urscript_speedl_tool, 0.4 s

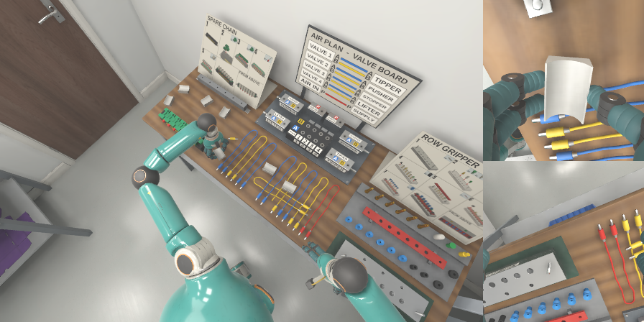R 206 817 -48, 0 100 0, -51 0 86, 126, tips 0 -75 146, 12 74 147, -12 74 147. L -165 989 428, 3 100 -9, 83 2 56, 32, tips 0 27 145, 12 -21 146, -12 -22 146. Base. Camera 1905, -5 93 36, 100 6 0

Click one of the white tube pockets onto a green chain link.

speedl(in_tool([0.000, 0.000, 0.000, 0.00, 0.00, 0.00]), a=5) # right
rq_move(0) # right
set_thumb([0.000, 0.000, 0.000]) # right
set_index([0.000, 0.000, 0.000]) # right
set_middle([0.000, 0.000, 0.000]) # right
speedl(in_tool([0.090, -0.042, -0.103, 0.00, 0.09, 1.08]), a=5) # left
rq_move(220) # left
set_thumb([0.000, 0.000, 0.000]) # left
set_index([0.000, 0.000, 0.000]) # left
set_middle([0.000, 0.000, 0.000]) # left
set_base([0.000, 0.000, 0.000])
